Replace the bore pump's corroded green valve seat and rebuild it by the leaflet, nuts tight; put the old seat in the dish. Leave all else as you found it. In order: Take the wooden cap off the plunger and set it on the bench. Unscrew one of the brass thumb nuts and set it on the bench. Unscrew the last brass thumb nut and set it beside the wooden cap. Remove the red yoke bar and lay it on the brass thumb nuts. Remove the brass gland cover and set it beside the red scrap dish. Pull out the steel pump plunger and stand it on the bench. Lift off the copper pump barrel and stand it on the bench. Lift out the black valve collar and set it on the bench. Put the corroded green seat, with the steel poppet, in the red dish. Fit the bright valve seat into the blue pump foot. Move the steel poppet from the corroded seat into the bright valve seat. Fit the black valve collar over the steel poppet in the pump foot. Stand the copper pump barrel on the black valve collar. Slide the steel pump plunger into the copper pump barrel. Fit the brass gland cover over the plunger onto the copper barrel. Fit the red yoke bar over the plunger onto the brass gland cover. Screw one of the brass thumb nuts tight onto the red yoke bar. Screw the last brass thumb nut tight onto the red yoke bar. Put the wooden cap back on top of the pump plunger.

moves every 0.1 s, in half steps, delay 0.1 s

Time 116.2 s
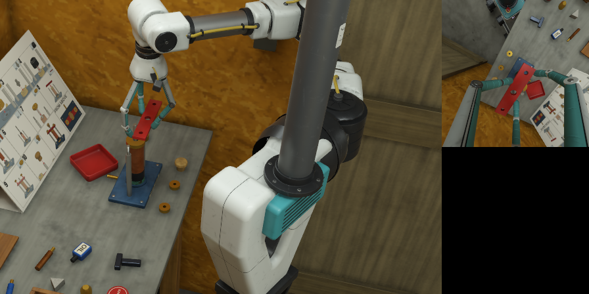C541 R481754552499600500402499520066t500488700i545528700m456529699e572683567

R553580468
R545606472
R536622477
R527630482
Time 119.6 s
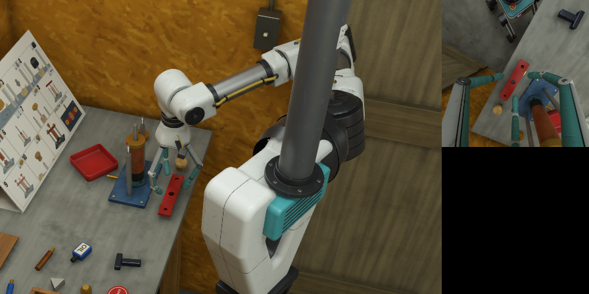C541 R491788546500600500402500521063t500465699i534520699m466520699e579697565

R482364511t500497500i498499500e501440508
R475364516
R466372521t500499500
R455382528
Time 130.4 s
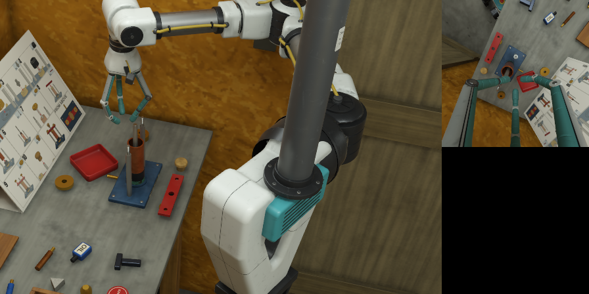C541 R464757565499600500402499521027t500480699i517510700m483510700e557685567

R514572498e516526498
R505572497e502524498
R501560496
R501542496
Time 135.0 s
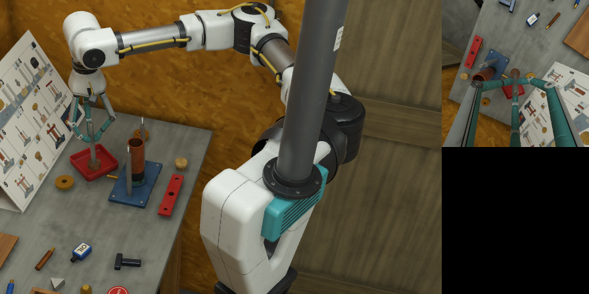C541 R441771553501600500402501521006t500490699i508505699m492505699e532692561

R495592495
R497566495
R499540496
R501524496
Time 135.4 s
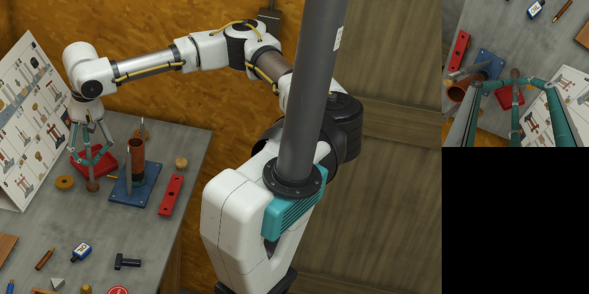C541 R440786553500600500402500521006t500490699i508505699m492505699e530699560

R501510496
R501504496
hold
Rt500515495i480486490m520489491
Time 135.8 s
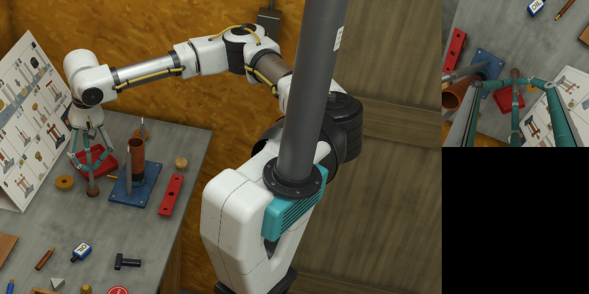C541 R440789553500600500402500521006t500490699i508505699m492505699e531700559

hold
hold
Rt500508497i489493495m510495496
Rt500501500i500501500m500499500
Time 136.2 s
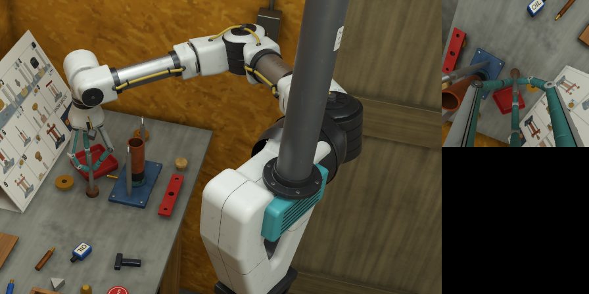C541 R440789553500600500402500521007t500490699i508504699m492505699e531700559

Rt500499500i501501500m499500500
Rt500498500i501500500m499500500
Rt500498500i501500500m499501500
Rt500498500i502501500m498501500
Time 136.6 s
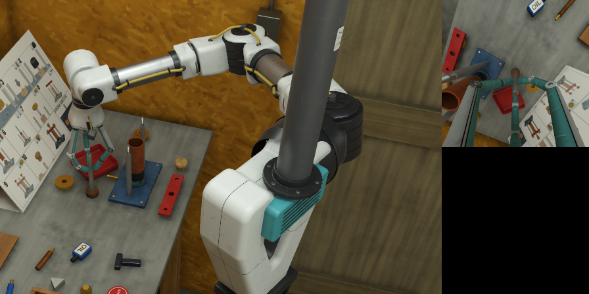C541 R440789553500600500402500521012t500487699i510506700m489506700e531700559

Rt500492500i508505500m493504500
Rt500486500i512507500m488507500
Rt500483500i515509500m485509500
Rt500487500i512507500m487507500
hold
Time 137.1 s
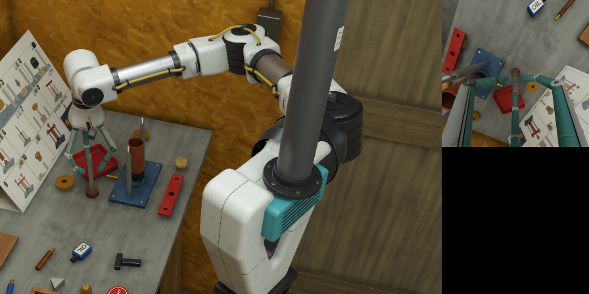C541 R440789553500600500402500521046t500470699i525515700m475514700e531700559

hold
hold
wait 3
R500490498e500492500
R500480498e502484502
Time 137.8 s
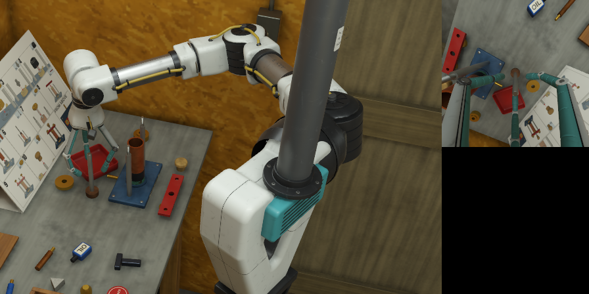C541 R440788553500600500402500521056t500466699i530517700m470517700e531700559

R500462498
R501446496
R504426499
R512410502
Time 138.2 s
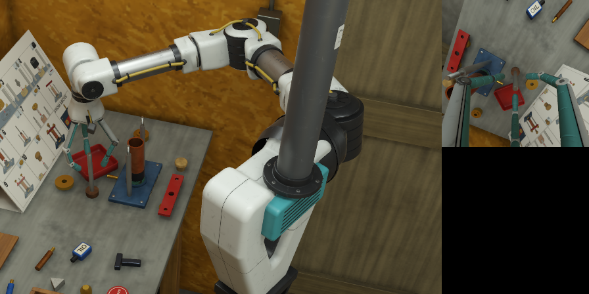C541 R440781553500600500402500521056t500466699i530517700m470517700e531696560

R529408510
R552414520
R574434532
R595460539e591474526
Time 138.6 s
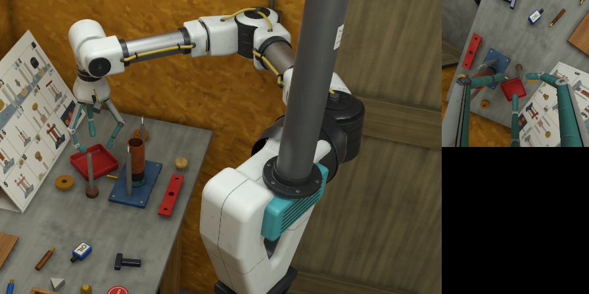C541 R447768556499600500402499521056t500466699i530517700m470517700e539690564

R601490542
R599520541
R582550533
R561574524
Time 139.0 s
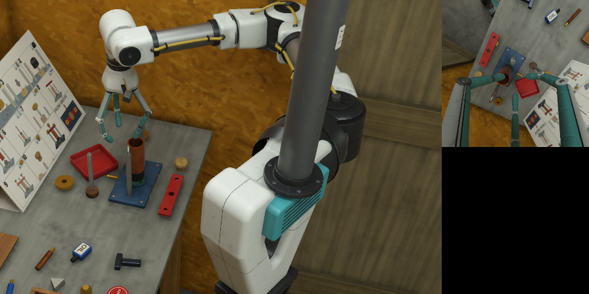C541 R463769563499600500402499521056t500466699i530517700m470517700e555689566

R536582514
R519580505
R506564501
R502548498
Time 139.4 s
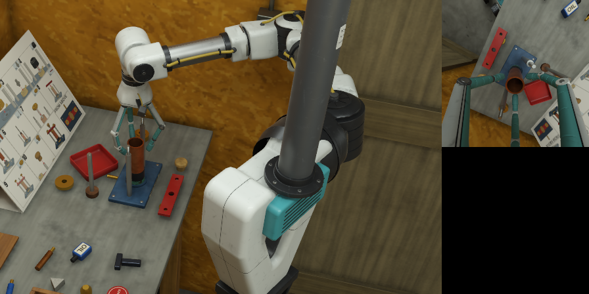C541 R467782565500600500402500521056t500466699i530517700m470517700e558695566

R501528496
R501514496
hold
hold
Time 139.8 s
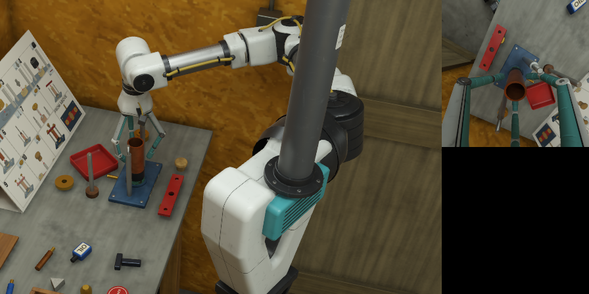C541 R468786565500600500402500521056t500466699i530517700m470517700e558697566

hold
Rt500502501i497498500m503499500
Rt500504501i495497500m505498500
Rt500505500m505498500
Rt500506500i495497500m505497500
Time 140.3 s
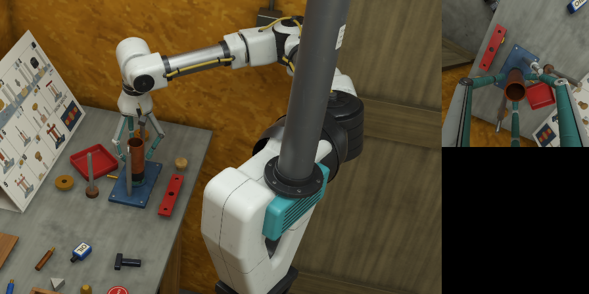C541 R467786565500600500402500521047t500469700i525515700m474515700e558697566

Rt500506500i495497500m505497500
Rt500506500i495497500m504497500
Rt500501500i499499500m501499500
Rt500508497i490494496m509494497
Rt500516495i481489493m519489493
Rt500521493i474485490m526485490
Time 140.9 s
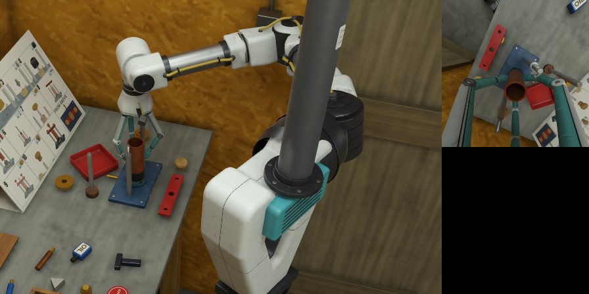C541 R468787565500600500402500521038t500475699i522513699m478513699e558697566

Rm525486491
hold
Rt500513497i482488494m517490495
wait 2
R501482496m517490494
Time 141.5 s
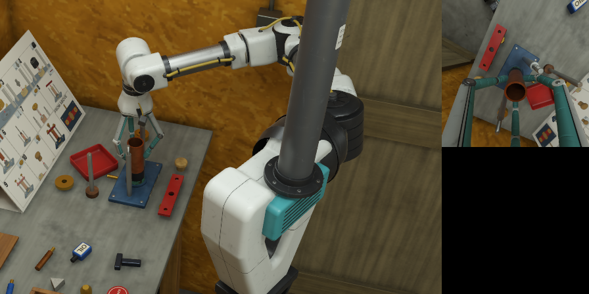C541 R467787565500600500402500521037t500475699i522513700m479513699e558697566

R501464496e506482503
R500436498t500515496i481487493m519490494e505468505
R500410498t500517495i479486492m521488492
R499384496t500518495i476484491m524487492
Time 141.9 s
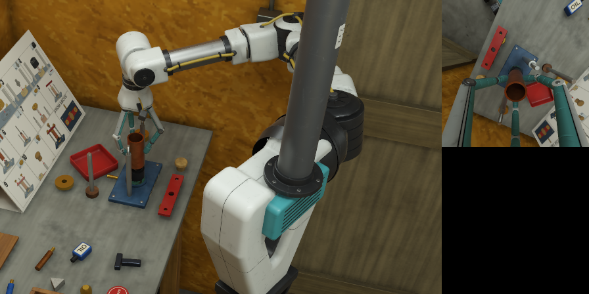C541 R468779565500600500402500521037t500475699i522513700m479513699e559693566

R499368494t500519494i475484490m524486491
R498368488
R498378475
R492398448e492460501
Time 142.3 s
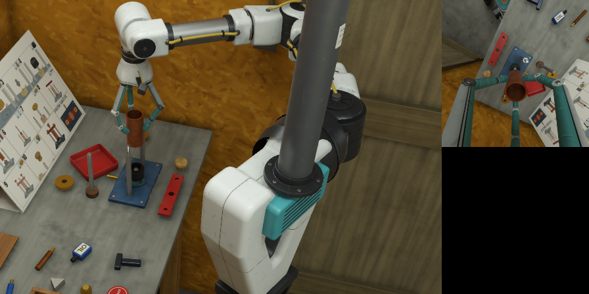C541 R467757563500600500402500521037t500476699i522513699m479513699e559685567

R488416421e478464501
R483444400e468476497
R482472394e464488497
R483506398e466502497
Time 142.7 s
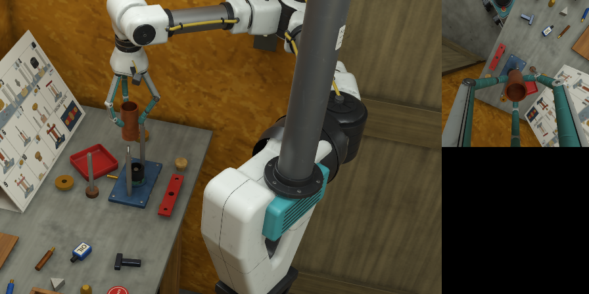C541 R465748550500600500402500521037t500476699i522513699m479513699e555680567

R486542409
R488578421
R488600433
R492620446
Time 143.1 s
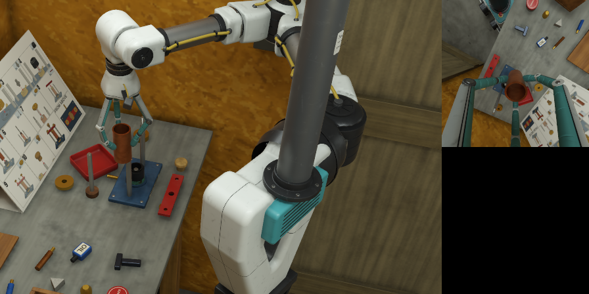C541 R462759537500600500402500521037t500476699i522513699m479513699e548685566

R494628457
R497632467e490568488
R497632477e492564487
R498624484e494562485
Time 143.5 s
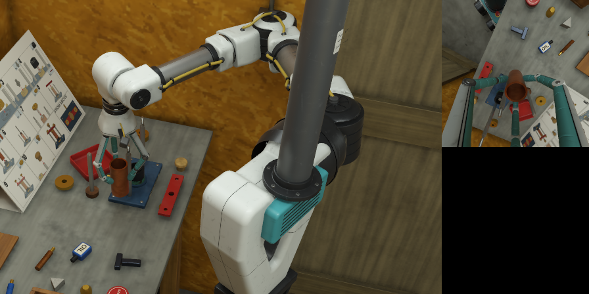C541 R461781531500600500402500521037t500476699i522513699m479513699e545696564

R502614490e498554488
R501588494
R501562496
R501538496
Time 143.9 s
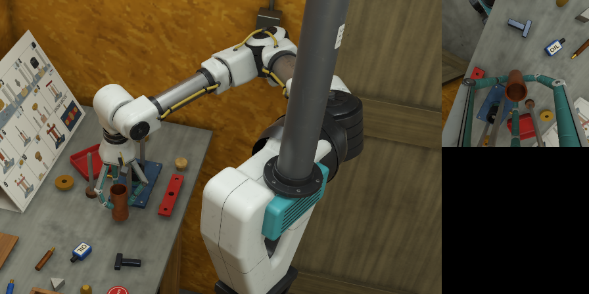C541 R461798531500600500402500521037t500476699i522513699m479513699e544704562

R503522496
Ri475483490m525487491
hold
hold
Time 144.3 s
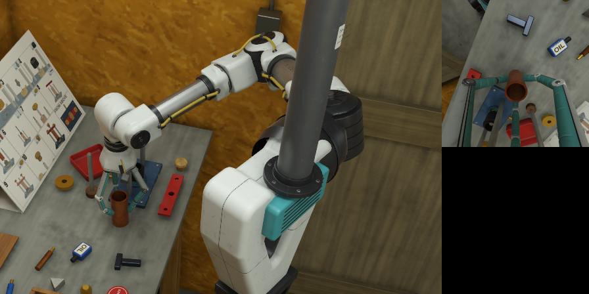C541 R461801531500600500402500521037t500476699i522513700m480513699e544706562

hold
R501498496t500509498i487492496m512493496
Rt500501500i499500500m500500501
Rt500499500i501500500m499500500
Rt500499500i501501500m499501500
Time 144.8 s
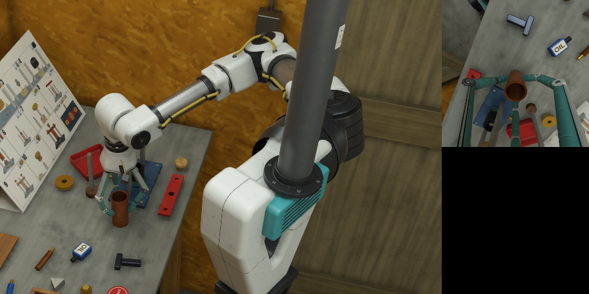C541 R461801530500600500402500521041t500473699i524514700m478514700e544706562

Rt500499500i502501500m499501500
Rt500498500i502501500m498501500
Rt500491500i507504500m493504500
R500498498
Rt500495500m495502500
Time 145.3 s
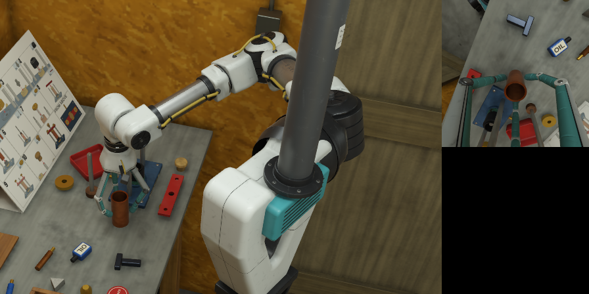C541 R461801530500600500402500521056t500465699i530517700m472517700e544706562

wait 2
R500496498
R500490498
R500480498
R500460498
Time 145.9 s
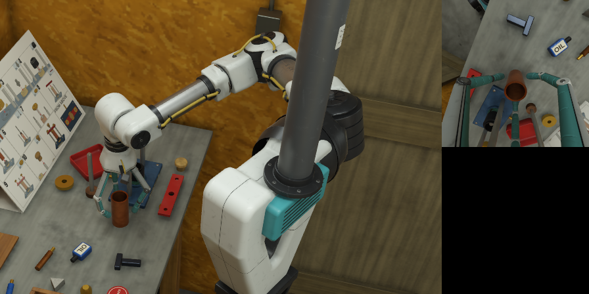C541 R461800531500600500402500521058t500464699i531518700m470518700e544706562

R500440498
R500414500
R501392506
R504376515e514438514
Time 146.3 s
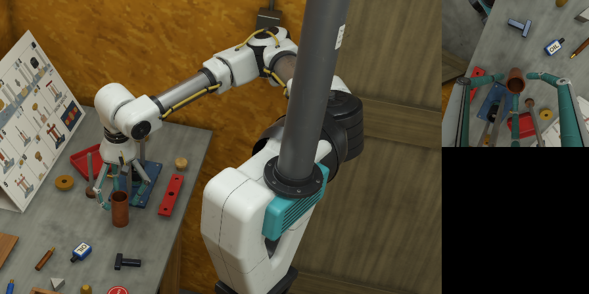C541 R461790531500600500402500521058t500464699i531518700m470518700e546700563

R506368527e520430515
R508370540e526430514
R510380552
R514402567
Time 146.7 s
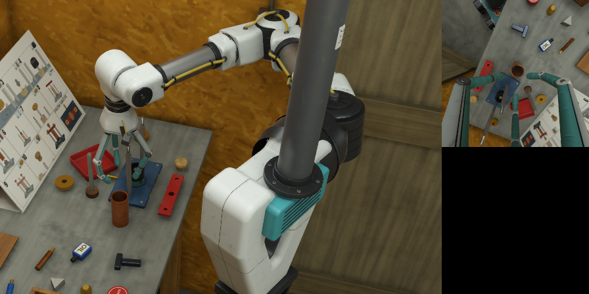C541 R462770536499600500402499521058t500464699i531518700m470518700e549689566

R515430577
R517466588
R516500594
R518538592
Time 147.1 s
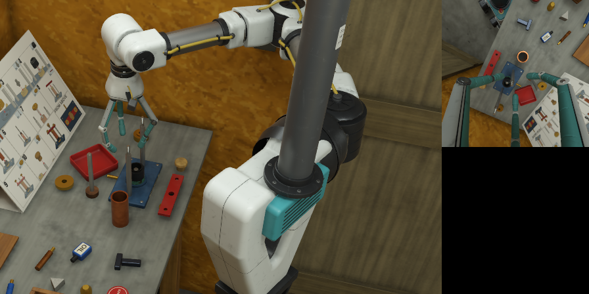C541 R464759549500600500402500521058t500464699i531518700m470518700e555685567

R518570584
R514596565e518534499
R509616544e505540497
R505626523
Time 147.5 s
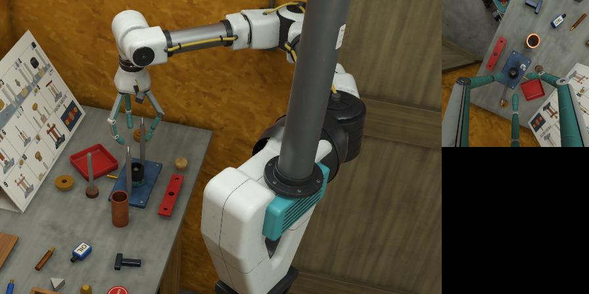C541 R467774563500600499402500521058t500464699i531518700m470518700e558690567

R501630508
R500620500
R501604496
R503578496
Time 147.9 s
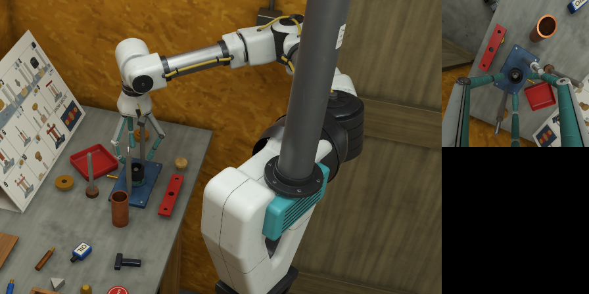C541 R467792565500600499402501521058t500464699i531518700m470518700e556699565

R501554496
R500532498
hold
hold
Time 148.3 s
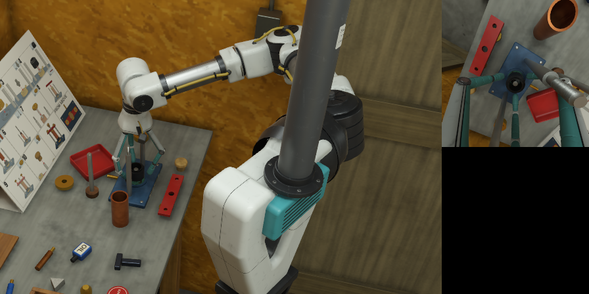C541 R467801565500600500402500521058t500464699i531518700m470518700e556703564

hold
hold
Rt500502500i497498500m503498500
R501498496t500505500i495497500m505497500
hold
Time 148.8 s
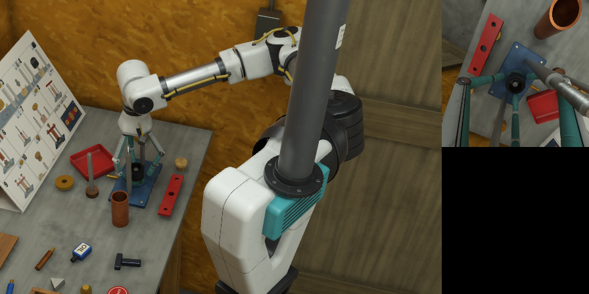C541 R467802565500600500402500521053t500467699i528517700m473516700e556703564

Rt500505500i495497500m505497500
Rt500505500i495497500m505497500
Rt500505500i495497500m505497500
Rt500501500i498499499m502499499
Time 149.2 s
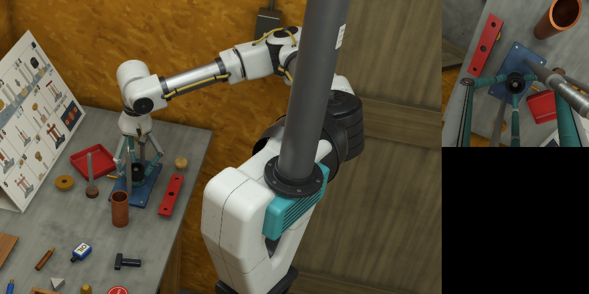C541 R467802565500600500402500521042t500472700i524514700m477513700e556703564

Rt500505498i492495497m508495497
Rt500511497i485491495m515491495
Rt500514496i481489494m519490494
Rm518490494
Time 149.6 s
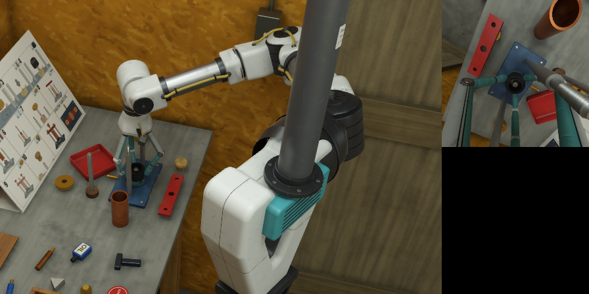C541 R467802565500600500402500521040t500473699i523513699m478512699e556703564

Ri483489494
hold
hold
R500482498
R500466498
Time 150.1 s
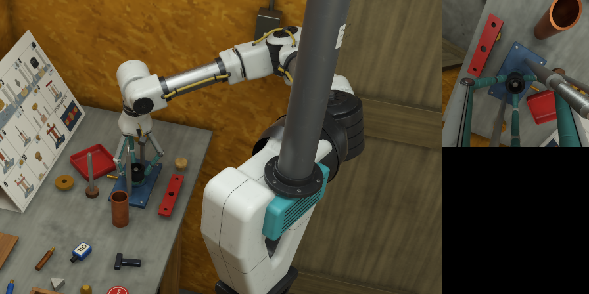C541 R467802565500600500402500521039t500473699i523514699m479513699e556703564

R500446498
R501430496e509466507
R499408496e509454509
R501388496
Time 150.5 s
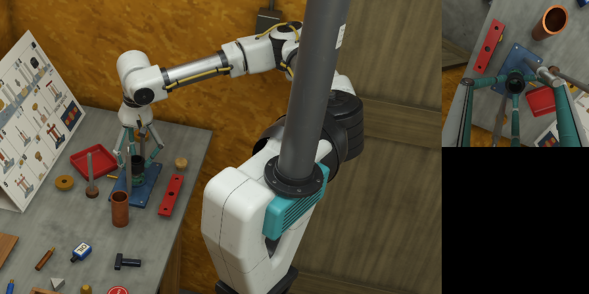C541 R467792565500600500402500521039t500473699i523514699m479513699e557698565

R501370496
R503362494
R504368486
R506380473
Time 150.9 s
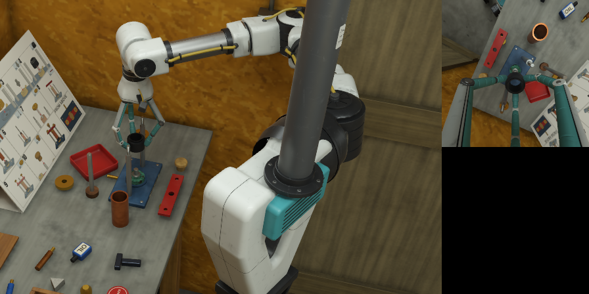C541 R468771564499600500402499521039t500473699i523514699m479513699e560689567

R512400445
R521420416e514468502
R527446391e512476502
R531472377e508486501
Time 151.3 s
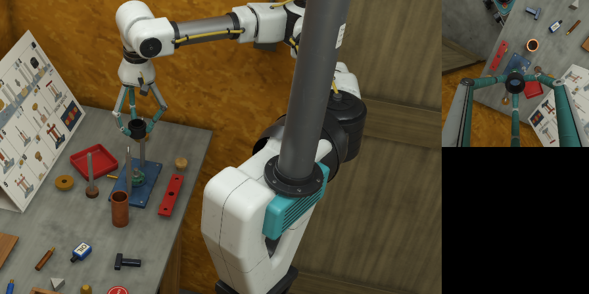C541 R470756553499600500402499521039t500473699i523514699m479513699e561684567

R533510380i483488495m516490495
R529542389
R525578405
R520602420
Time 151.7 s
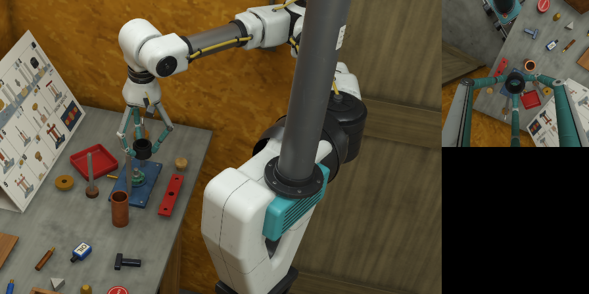C541 R475764534500600501402500521039t500473699i523513699m479512699e560686567

R518622436
R514630450e495566491
R510636461e496566489
R506638473e496566487
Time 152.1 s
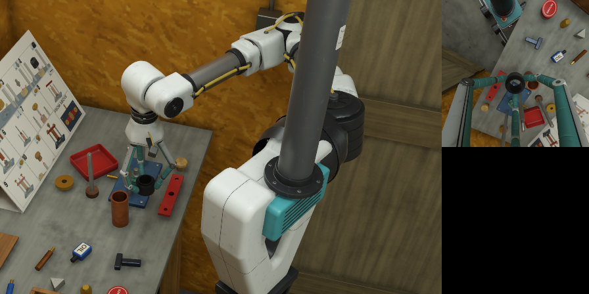C541 R477782526500600500402500521039t500473699i523513699m479512699e558697566

R505632481e498566486
R504622488e498560486
R503596494
R503570496i484487494
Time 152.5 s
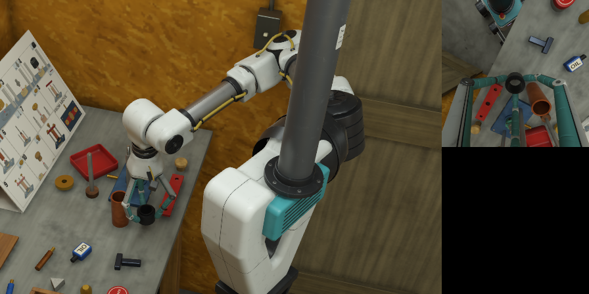C541 R477805524500600500402501521039t500473699i523513699m479512699e556707563

R503544496
R500526498
hold
hold
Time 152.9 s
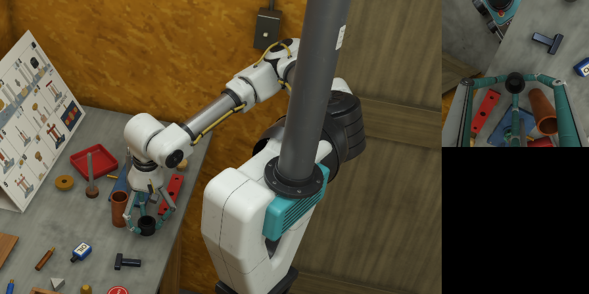C541 R477809524500600500402500521039t500473699i523513699m479512699e556710562

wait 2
Rt500507499i491494498m508495498
Rt500501500i500500501m500500501
Rt500499500i501500500m499500500
Rt500498500i501500500m499501500
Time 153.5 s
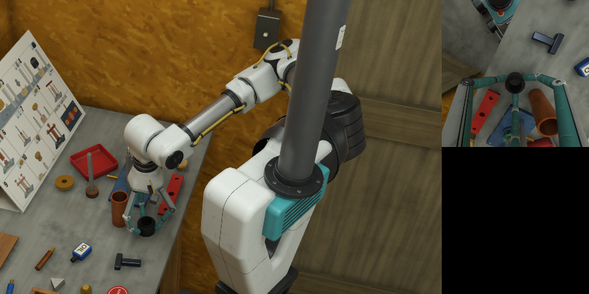C541 R477809524500600500402500521042t500472699i524514700m477513700e556710562

Ri501501499m499501499
Rt500498500i502501500m498501500
Rt500494500i506503500m493504500
Ri505503500
Rt500497500
